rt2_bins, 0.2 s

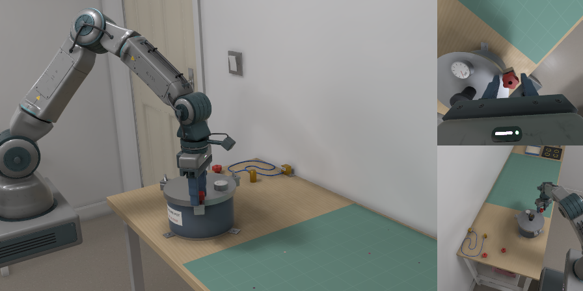R 415 -340 136, 0 0 -100, -74 -68 0, 46. Camera -119 -1379 645, 48 82 -31, 86 -51 -5

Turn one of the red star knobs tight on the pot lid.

0 128 129 130 128 128 128 148
